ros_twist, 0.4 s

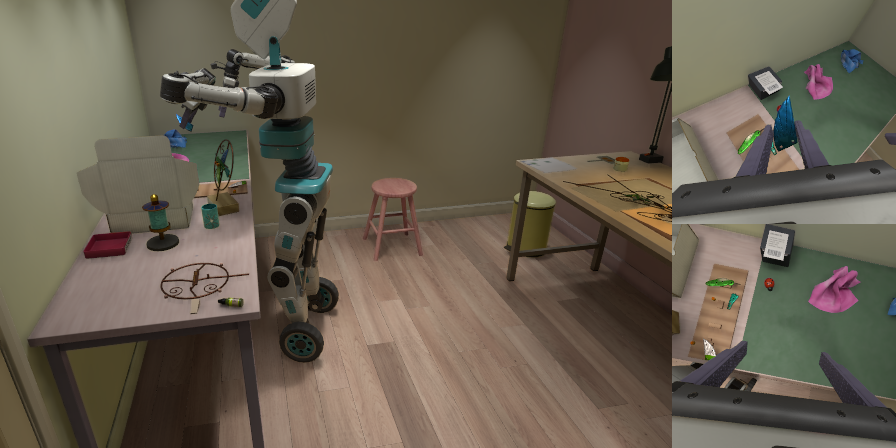R 431 -247 1072, 31 14 -94, 41 -91 0, 128. L 469 43 1089, 59 -30 -75, -17 -95 25, 39. Base. Camera -531 1921 1579, 17 -88 -43, -98 -18 -2

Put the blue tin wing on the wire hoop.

right_twist: {linear: {x: 0.000, y: 0.000, z: 0.000}, angular: {x: 0.00, y: 0.00, z: 0.00}}
right_gripper: {position: 0.128}
left_twist: {linear: {x: 0.131, y: 0.120, z: 0.204}, angular: {x: 0.06, y: -0.57, z: 0.16}}
left_gripper: {position: 0.036}
cmd_vel: {linear: {x: 0.000, y: 0.000}, angular: {z: 0.000}}
